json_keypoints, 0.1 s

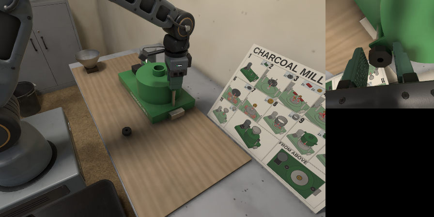R 544 19 164, 0 0 -100, 34 94 0, 40. Base. Camera 243 -420 521, 37 64 -67, 87 -50 1
{"arm": {"points": [543.4, 18.2, 284.5, 533.7, -9.5, 164.3, 554.2, 46.5, 164.6]}, "base": [0.0, 0.0, 0.000]}

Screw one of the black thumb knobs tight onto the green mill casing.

{"arm": {"points": [543.4, 19.2, 284.4, 548.7, -10.5, 164.5, 539.3, 48.4, 164.3]}, "base": [0.1, 0.0, 0.000]}
